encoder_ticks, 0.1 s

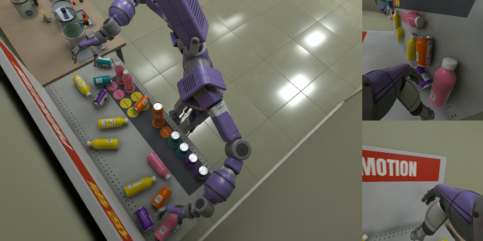R joints 116 58 -105 116 43 -37 99, 541 -115 306, 34 54 -77, 93 -11 34, 77, tips 15 1 125, 21 93 125, 4 93 126, -12 93 122. L joints -44 59 53 74 -61 45 40, 277 703 87, 57 59 -57, -57 78 24, 76, tips 15 -1 124, 21 -92 125, 4 -92 125, -12 -93 122. Torso joints 531. Base. Camera 290 693 1214, -15 -40 -90, -97 22 7
3368,2712,856,3369,2537,1621,3178,77,15,1,125,21,93,125,4,93,126,-12,93,122,1551,2725,2649,2894,1355,2563,2501,76,15,-1,124,21,-92,125,4,-92,125,-12,-93,122,531,0,0,2048

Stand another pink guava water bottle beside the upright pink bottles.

3367,2712,857,3369,2536,1621,3179,77,15,1,125,21,93,125,4,93,126,-12,93,122,1563,2723,2635,2884,1360,2562,2489,76,15,-1,124,21,-92,125,4,-92,125,-12,-93,122,531,0,0,2048
